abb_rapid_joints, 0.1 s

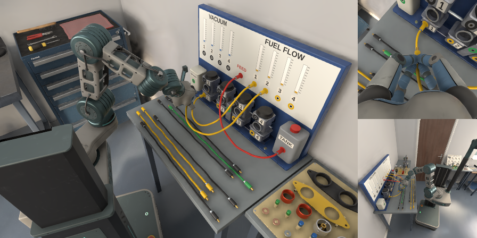R joints 45 77 9 124 -46 32 80, 200 -494 126, 49 -38 -79, -87 -26 -42, 5, tips 0 -9 158, 10 0 160, 0 16 157, -16 0 157. Torso joints 549. Base. Camera -591 -283 800, 70 -14 -70, -26 -96 -7
MoveAbsJ [44.5,76.8,9.0,123.9,-46.5,31.9,79.8], vmax, fine, tool0;
g_MoveTo 5.4;
Set_thumb [0.0,-8.6,158.4];
Set_index [10.5,0.0,159.8];
Set_middle [0.0,15.9,157.4];
Set_ring [-15.6,0.0,157.4];
Set_torso [549.2];
Set_base [0.0,0.0,0.0];

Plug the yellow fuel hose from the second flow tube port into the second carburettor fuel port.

MoveAbsJ [41.8,80.5,6.7,128.8,-40.9,21.1,85.4], vmax, fine, tool0;
g_MoveTo 0.0;
Set_thumb [0.0,-0.5,154.2];
Set_index [-2.5,0.0,152.9];
Set_middle [0.0,8.3,154.2];
Set_ring [-8.1,0.0,154.2];
